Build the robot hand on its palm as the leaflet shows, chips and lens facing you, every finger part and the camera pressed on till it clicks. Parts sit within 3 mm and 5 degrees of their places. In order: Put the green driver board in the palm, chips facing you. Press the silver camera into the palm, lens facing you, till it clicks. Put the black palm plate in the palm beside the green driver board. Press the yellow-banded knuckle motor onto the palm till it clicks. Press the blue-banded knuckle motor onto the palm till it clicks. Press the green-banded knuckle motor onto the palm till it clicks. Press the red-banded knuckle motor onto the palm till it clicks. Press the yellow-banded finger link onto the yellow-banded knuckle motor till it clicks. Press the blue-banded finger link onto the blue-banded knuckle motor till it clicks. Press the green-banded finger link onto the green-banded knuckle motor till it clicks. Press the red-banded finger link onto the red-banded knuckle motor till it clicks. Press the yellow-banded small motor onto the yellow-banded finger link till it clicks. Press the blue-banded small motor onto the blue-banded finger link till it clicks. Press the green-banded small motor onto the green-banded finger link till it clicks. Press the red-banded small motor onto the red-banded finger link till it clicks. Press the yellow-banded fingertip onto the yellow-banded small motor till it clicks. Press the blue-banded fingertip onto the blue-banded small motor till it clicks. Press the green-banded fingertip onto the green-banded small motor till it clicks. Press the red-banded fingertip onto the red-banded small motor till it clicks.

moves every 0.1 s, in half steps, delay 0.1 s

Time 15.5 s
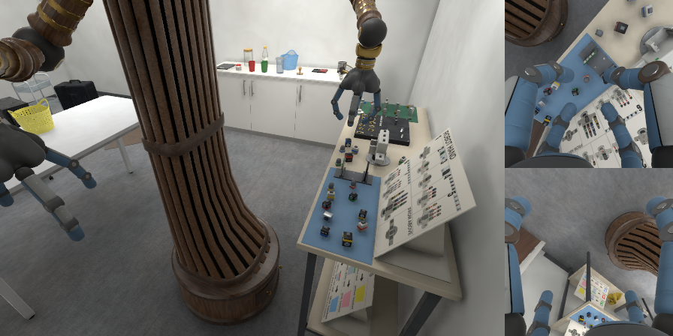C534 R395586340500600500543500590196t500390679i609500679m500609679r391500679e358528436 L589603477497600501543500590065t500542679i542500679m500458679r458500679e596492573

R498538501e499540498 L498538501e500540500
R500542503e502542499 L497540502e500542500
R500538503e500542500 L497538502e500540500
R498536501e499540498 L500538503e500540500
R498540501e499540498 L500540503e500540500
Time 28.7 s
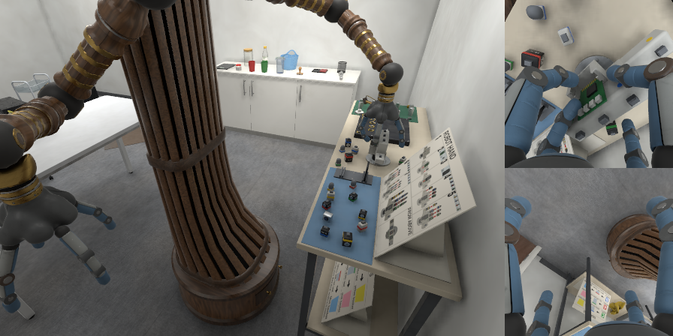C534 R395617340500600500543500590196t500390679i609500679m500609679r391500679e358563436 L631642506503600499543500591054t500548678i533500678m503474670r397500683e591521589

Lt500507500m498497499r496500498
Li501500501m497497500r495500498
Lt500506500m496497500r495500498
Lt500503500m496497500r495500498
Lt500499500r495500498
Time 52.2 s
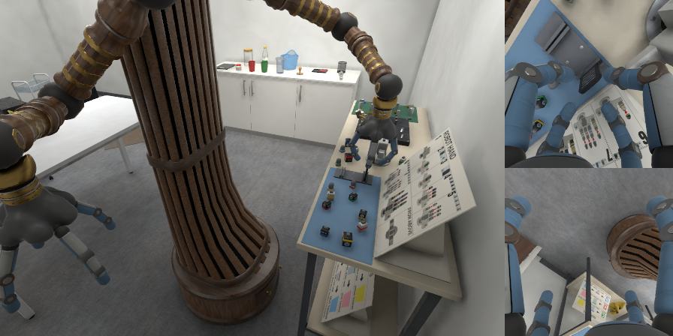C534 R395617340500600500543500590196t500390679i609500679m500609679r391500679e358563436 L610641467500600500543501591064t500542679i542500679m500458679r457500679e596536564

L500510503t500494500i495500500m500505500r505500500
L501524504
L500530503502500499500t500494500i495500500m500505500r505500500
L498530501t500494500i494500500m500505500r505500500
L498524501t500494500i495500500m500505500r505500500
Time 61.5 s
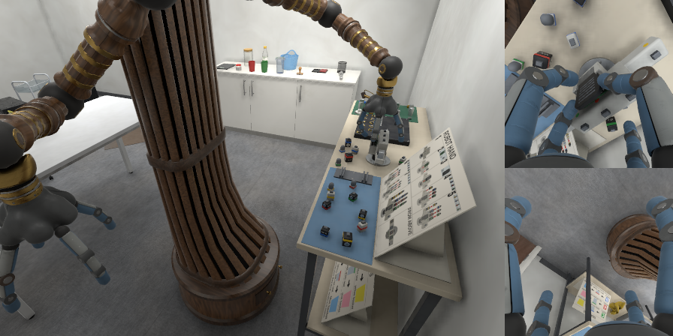C534 R395617340500600500543500590196t500390679i609500679m500609679r391500679e358563436 L629637508501600500541499591046t500531678i534500679m501466679r393500681e586526594

L498512501
L498506501
L498502501
hold
hold
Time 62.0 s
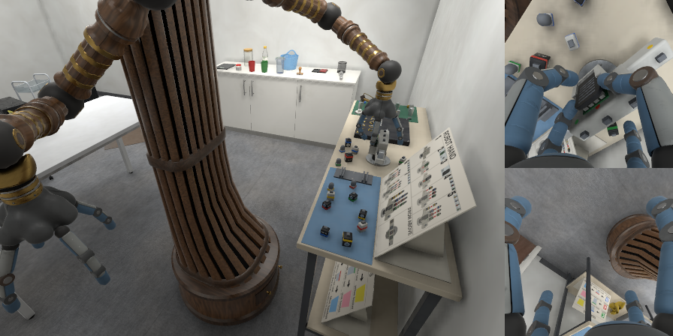C534 R395617340500600500543500590196t500390679i609500679m500609679r391500679e358563436 L629640508502600500541499591046t500531678i534500679m501465679r393500681e586528593

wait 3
L497498502
hold
hold
Lt500501498m500505497r490500495
Lt500509497m500493499
Lt500509497r490500495
Lt500510497m500493499r490500494
Lt500511502m500490500r490500494
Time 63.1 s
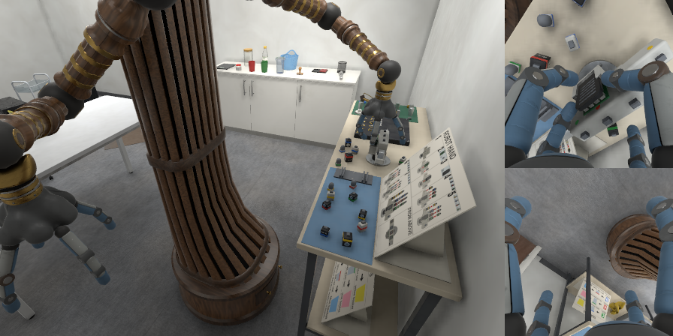C534 R395617340500600500543500590196t500390679i609500679m500609679r391500679e358563436 L629640508502600500541499591059t500539675i534500679m500460678r383500676e585528594

Lt500507503m500493501r489500493
Lt500503504i501500500r489500493
Lt500500502m500499501r489500492
Lr489500492
Lr491500493
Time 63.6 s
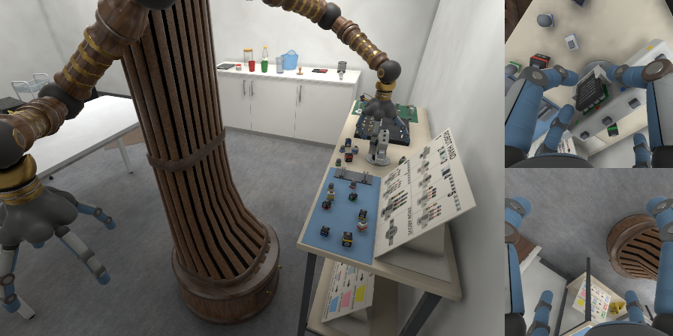C534 R395617340500600500543500590196t500390679i609500679m500609679r391500679e358563436 L629640508502600500541499591075t500547679i535500679m500452678r367500666e585528594

hold
hold
L498488501
L498474501e505480504
L498460501
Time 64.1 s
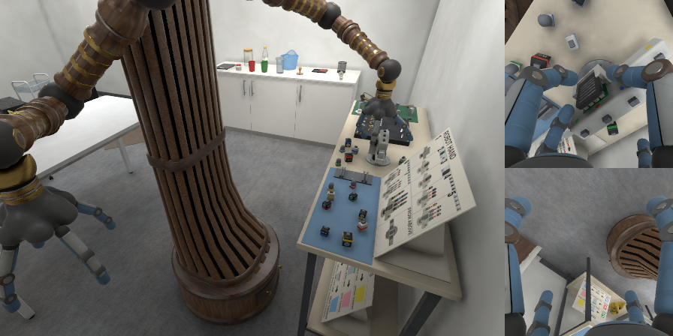C534 R395617340500600500543500590196t500390679i609500679m500609679r391500679e358563436 L629638508502600500541499591075t500547679i535500679m500453679r360500661e585528594

L497454500
L498456501
L497464500
L500478500
hold
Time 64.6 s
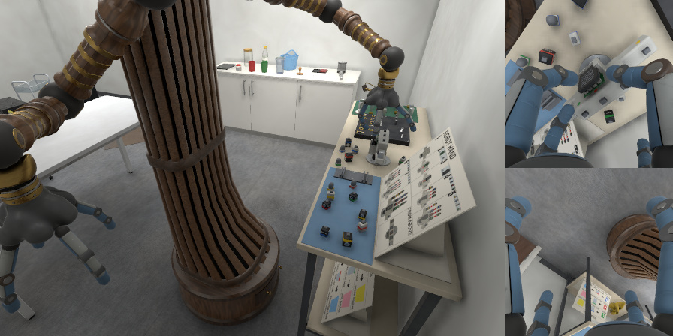C534 R395617340500600500543500590196t500390679i609500679m500609679r391500679e358563436 L629628508502600500541499591075t500547679i535500679m500453679r360500661e586521596

hold
L497500500
hold
hold
L497482500t500494500i497500500m500505501r536500519
L494464495t500489500m500510501r542500519
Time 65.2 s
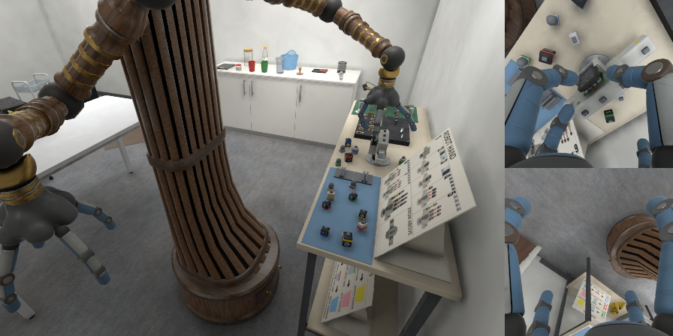C534 R395617340500600500543500590196t500390679i609500679m500609679r391500679e358563436 L629627508502600500541499591075t500547679i535500679m500453679r361500661e586521596

L481454469497500500500t500488500m500512500r537500514e511478494
L468456441496498501500t500495500m500508500r520500504e519486478
L455468414497496502500t500495500m500507500r513500501e527502457
L447482397497496502500m500504500r512500500e531518439
L442494391496496501500r511500500e531524431
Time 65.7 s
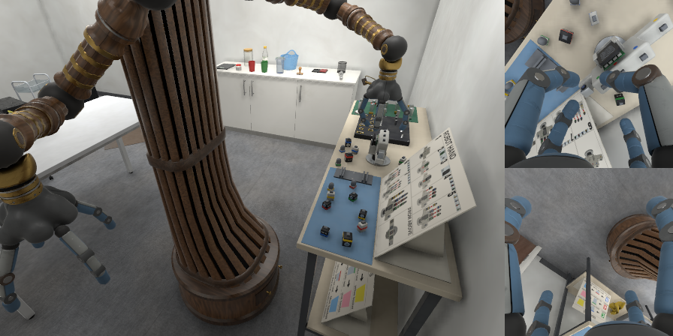C534 R395617340500600500543500590196t500390679i609500679m500609679r391500679e358563436 L622617496501600498540501592051t500535679i532500679m500465679r406500679e590518592

L442500391496496501500r511500500e529528425
L442504391494496502500r511500500e527530419
L442508393494496502500r511500500e523532417
L442512393494496502500r511500500e518536414
L443514392494496502500r512500500e514536409
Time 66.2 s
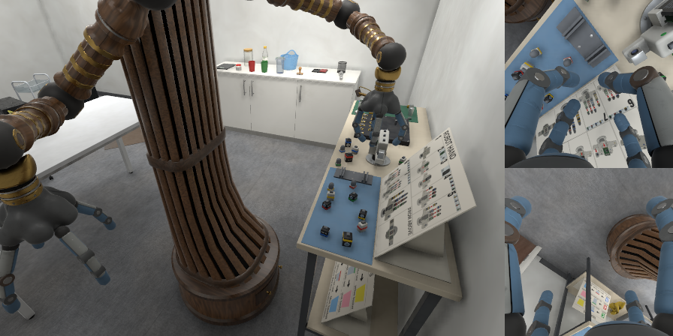C534 R395618340500600500543500590196t500390679i609500679m500609679r391500679e358563436 L605618462499600494535506593045t500532679i532500679m500467679r425500679e598525570

L442516393494496502500r512500500e510534407
L442518393494498502500r512500500e504534406
L442520393493498500500r512500500e499534406
L443522395493496500500r512500500e493534405
L446526395494496502500r513500500e489534403
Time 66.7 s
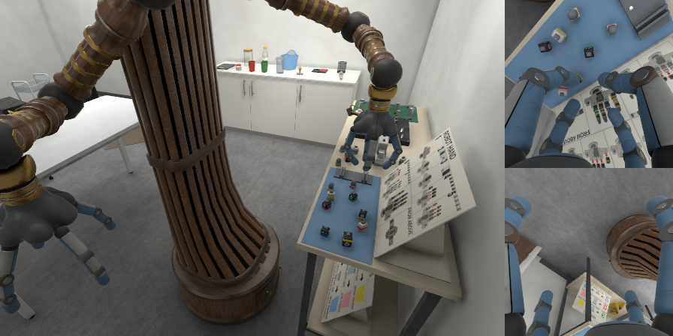C534 R395618339500600500543500590196t500390679i609500679m500609679r391500679e358562436 L591623435498600490533510594045t500532679i532500679m500467679r441500679e600534544

L444528397494496502500r513500500e482534400
L446532398493496500500r513500500e478532404
L447536400493496500500r513500500e470530405
L448540401493496500500t500499499i499500499m500502499r502500499e466530405
L450546405493496500500t500500499i500500499m500501500r508500500e461530409
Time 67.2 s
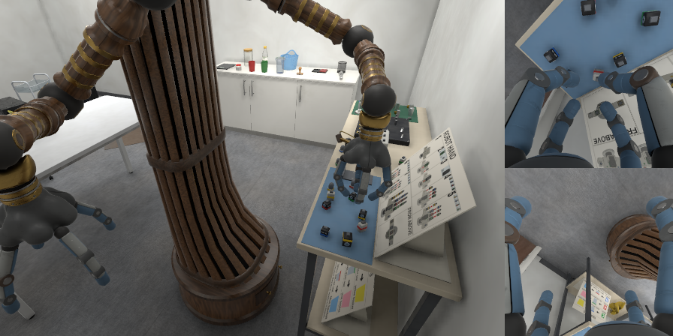C534 R395618339500600500543500590196t500390679i609500679m500609679r391500679e358563436 L574633402496599486528514595045t500532679i532500679m500467679r462500679e595543516

L459552423t500501500i501500500r506500500e460530425
L472550443494498499500t500501501r506500500e463526445
L484542469e474520469
L496530491
L501514502
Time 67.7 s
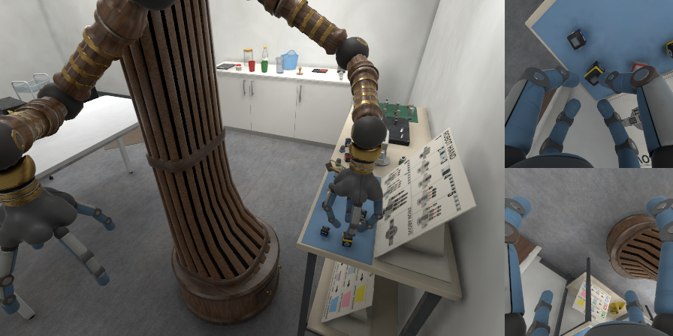C534 R395618339500600500543500590196t500390679i609500679m500609679r391500679e358563436 L566646385496599484526517595045t500533679i532500679m500468679r467500679e585550497

hold
hold
hold
L504518505500498500500t500496500i497500500m500504500r503500500
L508536507t500494500i495500500m500506500r505500500
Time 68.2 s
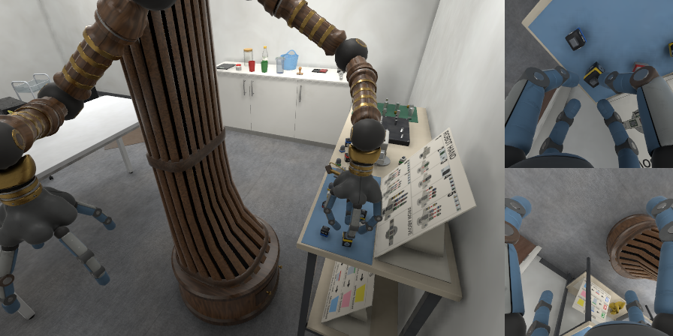C534 R395618339500600500543500590196t500390679i609500679m500609679r391500679e358563436 L566648385496598483526517595045t500532679i532500679m500468679r468500679e585551497

L505540506t500494500i495500500m500506500r505500500
L501534504t500494500i494500500m500506500r506500500
L498528504t500494500i495500500m500506500r506500500
L500520503t500494500i494500500m500506500r506500500
L500510500t500499499i494500499m500502499r506500499
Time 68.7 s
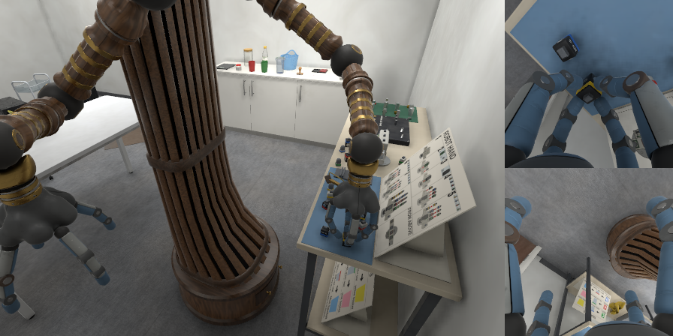C534 R395618339500600500543500590196t500390679i609500679m500609679r391500679e358563436 L567658386496599483525517595028t500523680i525500679m500476680r476500679e581555496

L498504501i494500500r506500500
L500502503i499500500r506500500
L500502503t500492497i492500496m500512495r508500496
L500502503t500482491i476500485m500527485r523500485
Lt500473484i463500474m500540474r535500473
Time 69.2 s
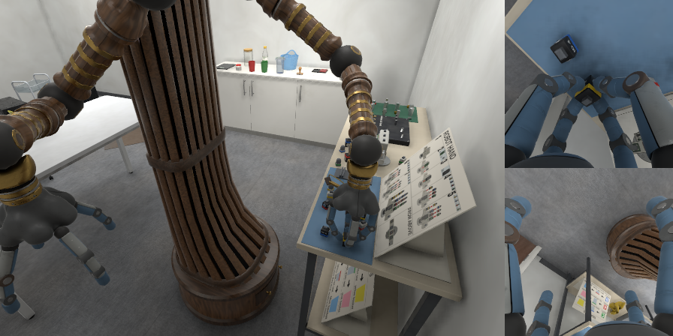C534 R395618339500600500543500590196t500390679i609500679m500609679r391500679e358563436 L567659386496598483525517595026t500522679i521500679m500477679r480500680e580556496

Lt500472482i461500471m500542471r538500471
hold
L500498503e503494498
L500482503e508488501
L502464509e514486509
